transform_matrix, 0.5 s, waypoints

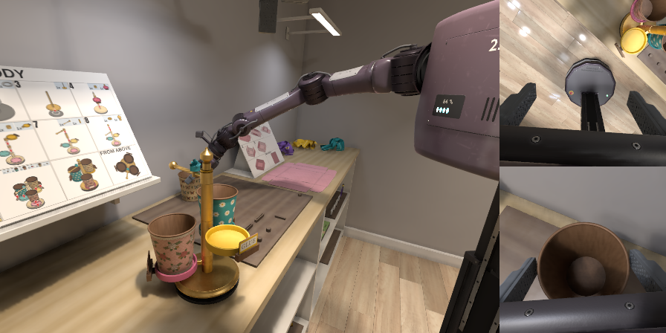R 661 -576 106, 67 -7 -74, -9 -100 0, 110. L 498 116 521, 0 0 -100, 0 -100 0, 110. Base. Camera 557 398 443, -12 -95 -29, -99 12 4
right matrix: 0.741 -0.093 0.665 0.661 -0.067 -0.996 -0.065 -0.576 0.669 0.004 -0.744 0.106; gripper: 0.110
left matrix: 1.000 0.000 -0.001 0.498 0.000 -1.000 0.002 0.116 -0.001 -0.002 -1.000 0.521; gripper: 0.110
base: 0.000 0.000 0.000

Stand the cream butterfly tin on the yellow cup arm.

right matrix: 0.742 -0.093 0.664 0.661 -0.068 -0.996 -0.063 -0.576 0.667 0.002 -0.745 0.106; gripper: 0.072
left matrix: 1.000 0.000 -0.001 0.499 0.000 -1.000 0.001 0.116 -0.001 -0.001 -1.000 0.521
